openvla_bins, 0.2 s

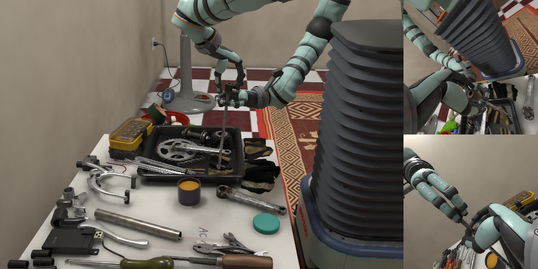R 58 -75 926, -44 42 -79, -90 -21 39, 0, tips 15 30 90, 16 44 91, 5 38 53. L 68 -119 913, 0 89 45, -86 23 -46, 38, tips 13 -14 105, 18 -64 105, 3 -64 105. Camera 969, 0 -89 -46

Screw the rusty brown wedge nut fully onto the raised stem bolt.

128 128 128 128 128 128 1 128 128 128 128 128 128 128 128 128 128 128 128 128 55 89 121 128 128 128 128 128 128 128 128 128
